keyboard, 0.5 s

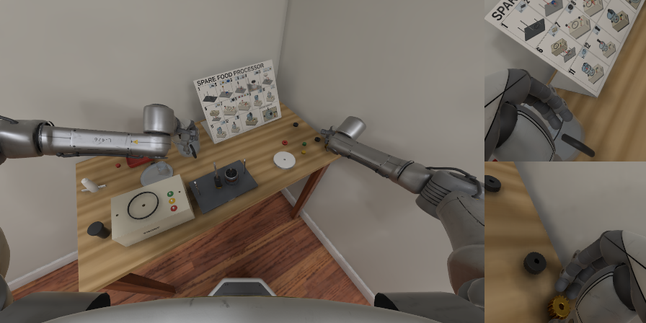R 422 668 626, 1 100 1, 32 -1 95, 32, tips 15 26 134, 25 74 135, 7 75 135, -11 44 72. L -201 533 505, -1 100 0, -10 0 -100, 58, tips 13 -14 134, 26 -88 136, 7 -88 136, -11 -43 71. Base. Head 0 52. Camera 684, 0 79 62, 100 0 0

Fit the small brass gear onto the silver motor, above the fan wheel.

R> x11 thumb 1 6 0 index 0 -5 0 middle 0 -6 0
